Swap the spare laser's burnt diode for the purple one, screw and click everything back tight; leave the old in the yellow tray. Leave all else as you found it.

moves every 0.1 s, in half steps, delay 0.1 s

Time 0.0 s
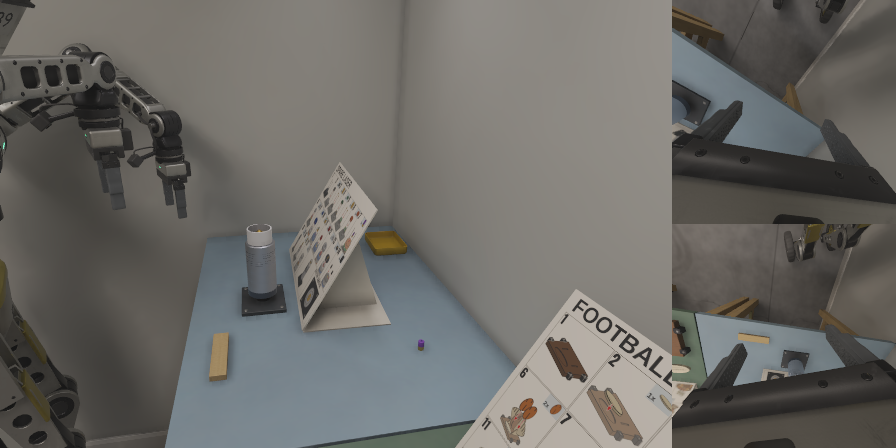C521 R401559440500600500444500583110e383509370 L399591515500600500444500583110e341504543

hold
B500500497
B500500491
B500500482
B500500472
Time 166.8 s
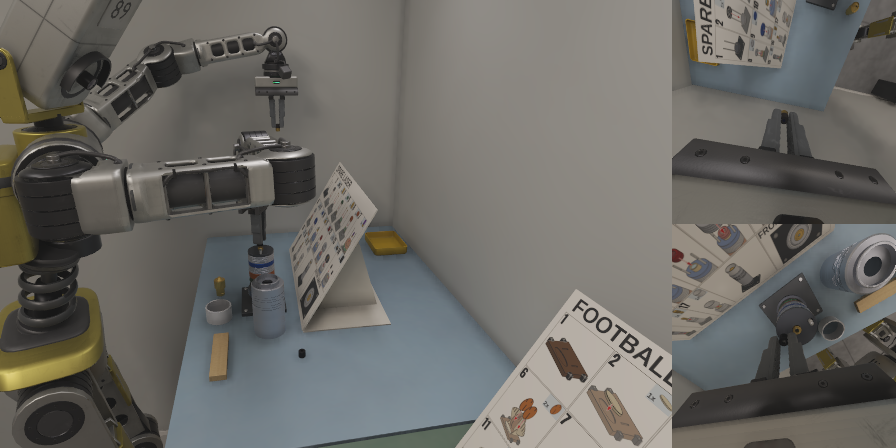C521 R458597480499600500461500408013e483541413 L461543552500600500402500481010e394503534

R502500499499610498500
R502500499500568500500
R502500499500524500500
hold
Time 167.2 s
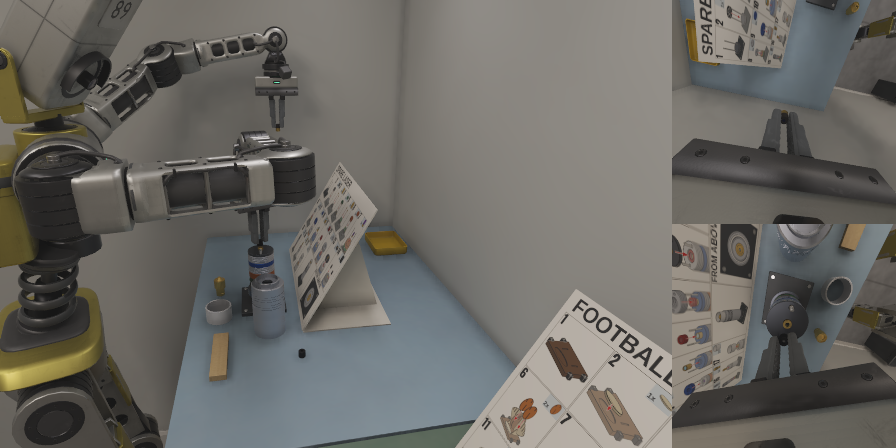C521 R458597480500600500420500440013e483540413 L461543552500600500402500481010e394503534

hold
R502500499500450500510
R502500499500402500509
R502500499500382500500
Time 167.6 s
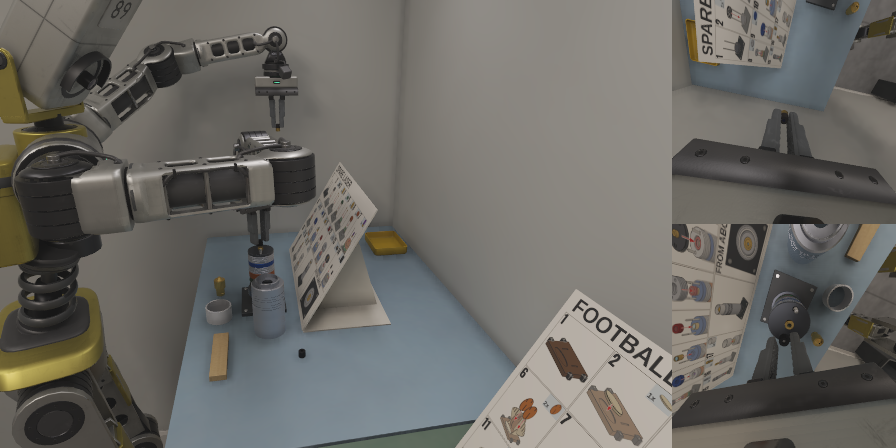C521 R458597480500600500437500423023e484541413 L462543552500600500402500481010e394503534

R500500500500382500500
R498500501500382500500
R498500501502382499500
R500500500502382499500
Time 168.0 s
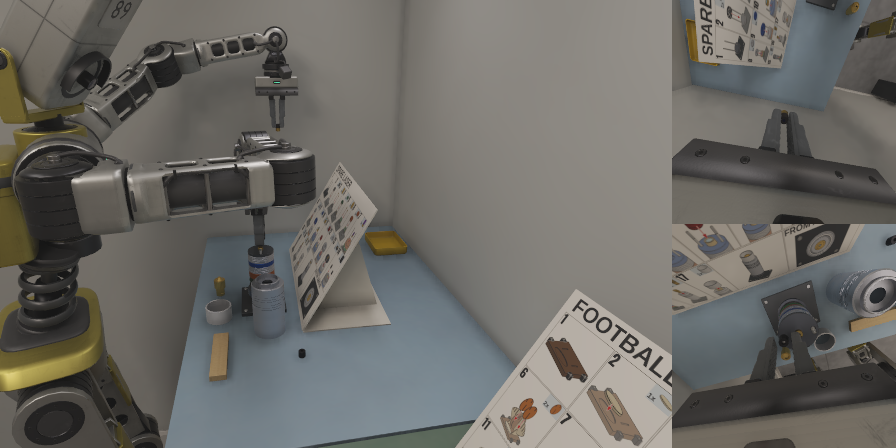C521 R458597480500600500531500405022e484541413 L462543552500600500402500481010e394503534

R500500500500382500500
R500500500500382500500
R500500500500382500500
R500500500500382500500
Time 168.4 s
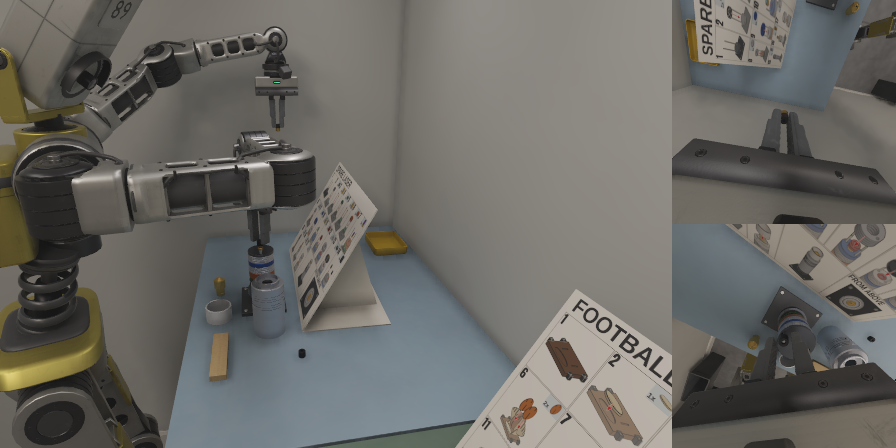C521 R459597480500600500589500454022e484541412 L462543552500600500402500481010e394503534

R500500500500382500500
R500500500500382500500
R500500500500384500500
R500500500500384500500
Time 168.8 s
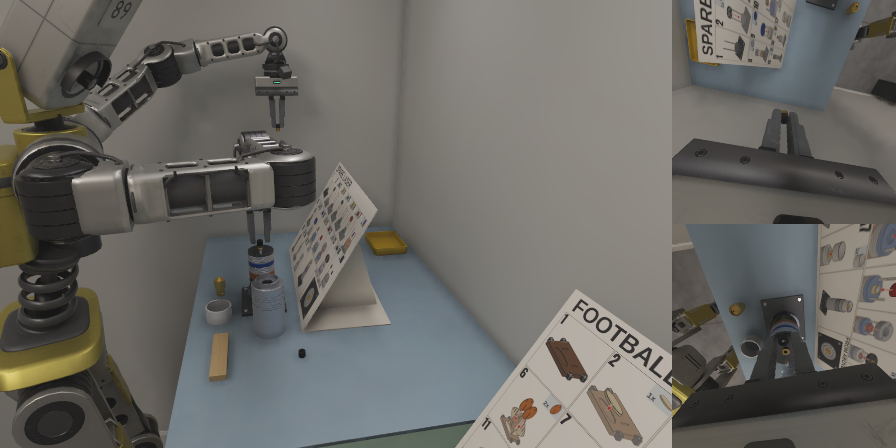C521 R459597480500600500587500549022e484542413 L462543552500600500402500481010e394503534

R500500500500382500500
R500500500500382500500
R500500500500382500500
R500500500500382500500
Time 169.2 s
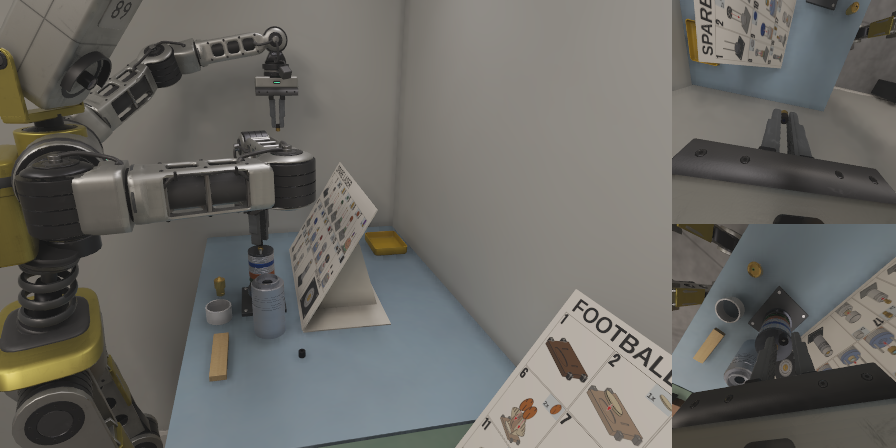C521 R459597480500600500517500599022e484542413 L462543552500600500402500481010e394503534

R500500500500382500500
R500500500500382500500
R500500500500382500500
R500500500500382500500
